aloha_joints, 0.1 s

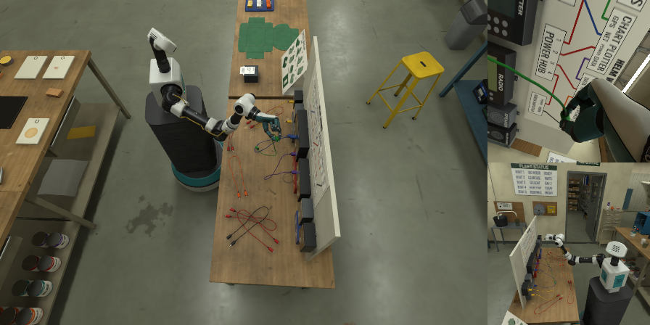R joints 65 32 89 -8 -81 -57, 560 -580 506, 19 -92 -34, 98 18 7, 2, tips 15 36 124, 16 60 125, 7 45 63, -10 43 56, -22 42 51. Torso joints 324. Base. Camera 372 -1252 1562, 1 47 -88, 99 -12 -5
[1.138, 0.553, 1.561, -0.137, -1.416, -0.994, 0.02, 0.015, 0.036, 0.124, 0.016, 0.060, 0.125, 0.007, 0.045, 0.063, -0.010, 0.043, 0.056, -0.022, 0.042, 0.051, 0.324, 0.000, 0.000, 0.000]

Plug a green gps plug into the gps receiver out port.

[1.255, 0.589, 1.545, 0.018, -1.413, -1.165, 0.00, 0.020, 0.069, 0.106, 0.023, 0.028, 0.107, 0.007, 0.045, 0.063, -0.011, 0.042, 0.057, -0.022, 0.042, 0.051, 0.324, 0.000, 0.000, 0.000]
